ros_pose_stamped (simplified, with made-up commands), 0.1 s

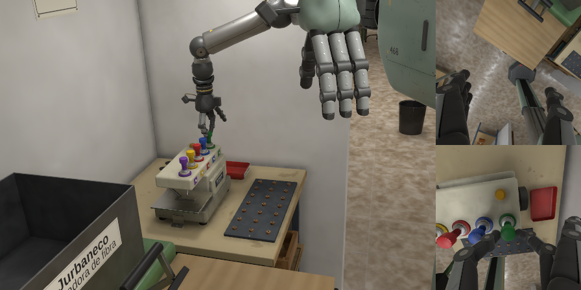R 507 -639 236, -2 -2 -100, -53 -85 2, 24, tips 0 -22 145, 23 98 133, 0 19 147, -23 103 129. L 443 300 624, 0 0 -100, 0 -100 0, 126, tips 0 76 145, 23 -74 147, 0 -74 147, -23 -74 147. Base. Camera 679 895 803, -12 -92 -37, -99 16 -7
right_pose: {position: {x: 0.5074, y: -0.6394, z: 0.2364}, orientation: {x: 0.962, y: -0.274, z: -0.005, w: 0.010}}
right_gripper: {position: 0.0239}
right_thumb: {thumb_x: 0.0000, thumb_y: -0.0223, thumb_z: 0.1449}
right_index: {index_x: 0.0230, index_y: 0.0982, index_z: 0.1330}
right_middle: {middle_x: 0.0000, middle_y: 0.0193, middle_z: 0.1466}
right_ring: {ring_x: -0.0230, ring_y: 0.1026, ring_z: 0.1291}
left_pose: {position: {x: 0.4427, y: 0.3003, z: 0.6236}, orientation: {x: -1.000, y: 0.000, z: 0.001, w: 0.000}}
left_gripper: {position: 0.1261}
left_thumb: {thumb_x: 0.0000, thumb_y: 0.0757, thumb_z: 0.1449}
left_index: {index_x: 0.0230, index_y: -0.0741, index_z: 0.1465}
left_middle: {middle_x: 0.0000, middle_y: -0.0741, middle_z: 0.1465}
left_ring: {ring_x: -0.0230, ring_y: -0.0741, ring_z: 0.1465}
base: {forward: 0.0000, left: 0.0000, turn_left: 0.000}

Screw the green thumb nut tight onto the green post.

right_pose: {position: {x: 0.5073, y: -0.6392, z: 0.2363}, orientation: {x: 0.961, y: -0.276, z: -0.005, w: 0.010}}
right_gripper: {position: 0.0073}
right_thumb: {thumb_x: 0.0000, thumb_y: -0.0123, thumb_z: 0.1420}
right_index: {index_x: 0.0230, index_y: 0.1007, index_z: 0.1310}
right_middle: {middle_x: 0.0000, middle_y: 0.0083, middle_z: 0.1426}
right_ring: {ring_x: -0.0230, ring_y: 0.0991, ring_z: 0.1321}
left_pose: {position: {x: 0.4426, y: 0.3001, z: 0.6237}, orientation: {x: -1.000, y: 0.000, z: 0.000, w: 0.000}}
